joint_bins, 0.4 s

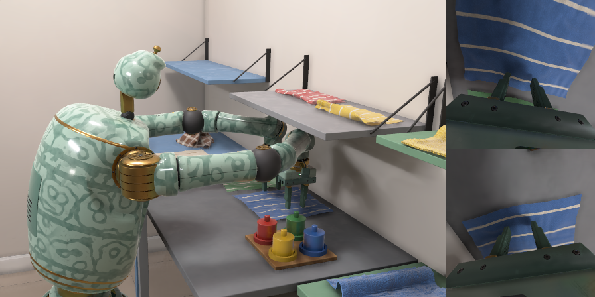R joints 111 12 -93 58 -120 108 104, 670 -90 814, -1 2 -100, -100 5 1, 43. L joints 112 10 -95 54 129 -106 -15, 678 85 815, 0 -1 -100, -100 5 0, 43. Torso joints 142. Base. Camera -149 -1397 1408, 38 89 -26, 92 -39 1

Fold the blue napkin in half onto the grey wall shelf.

123 128 128 128 126 122 131 99 123 129 128 128 123 133 126 99 128 128 128 128
